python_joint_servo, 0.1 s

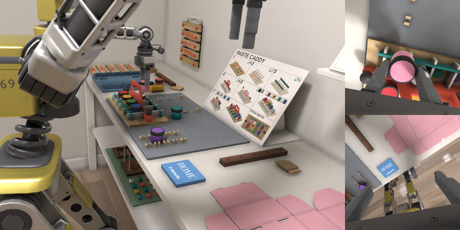R joints 147 33 -122 83 -45 101 -129, 419 -200 408, 0 0 -100, -19 -98 0, 110. L joints 100 95 -102 99 -92 88 15, 332 523 109, 0 1 -100, 20 -98 0, 47. Torso joints 381. Base. Camera 131 -798 487, 23 90 -37, 97 -23 6
right.servo_j([2.574, 0.580, -2.128, 1.445, -0.792, 1.767, -2.245])
right.gripper.move(0.110)
left.servo_j([1.738, 1.662, -1.776, 1.723, -1.597, 1.531, 0.264])
left.gripper.move(0.047)
torso.move(0.381)
base.move(0.000, 0.000, 0.000)

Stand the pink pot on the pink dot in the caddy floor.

right.servo_j([2.574, 0.578, -2.128, 1.441, -0.792, 1.769, -2.246])
left.servo_j([1.805, 1.764, -1.840, 1.795, -1.626, 1.543, 0.237])
left.gripper.move(0.045)
torso.move(0.380)
